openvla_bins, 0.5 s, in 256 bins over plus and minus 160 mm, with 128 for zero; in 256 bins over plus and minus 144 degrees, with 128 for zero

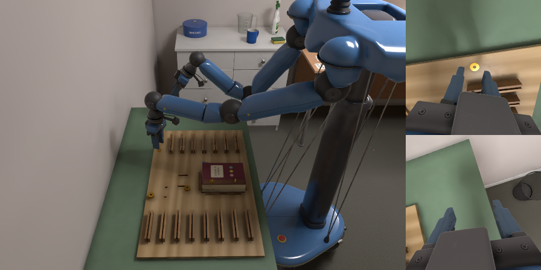R -148 -224 1654, -54 62 57, 12 -61 78, 70. L -199 37 1429, 0 79 62, 33 -58 74, 34. Base. Camera 973, 0 -79 -62

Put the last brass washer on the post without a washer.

128 128 128 128 128 128 191 128 143 143 128 128 128 92 128 128 128
